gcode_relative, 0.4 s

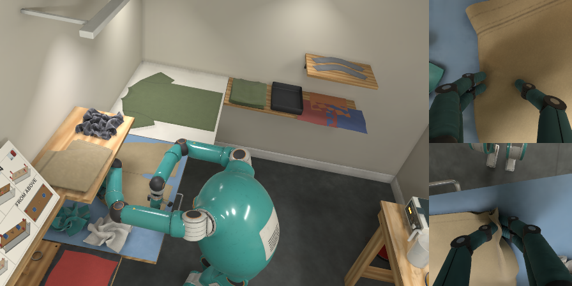R 358 82 818, 1 -3 -100, -25 97 -3, 0, tips 0 -12 145, 12 3 147, -12 5 147. L 658 110 820, 26 5 -96, -10 -99 -7, 49, tips 0 34 145, 12 -33 146, -12 -33 147. Base. Camera -289 1105 2351, 28 -71 -64, -88 -46 13

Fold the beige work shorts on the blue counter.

T2 G91 G1 X0.2 Y0.6 Z-3.5 A0.0 B0.0 C0.0 S52.1
T2 M100 (thumb) 0.0 2.5 0.4
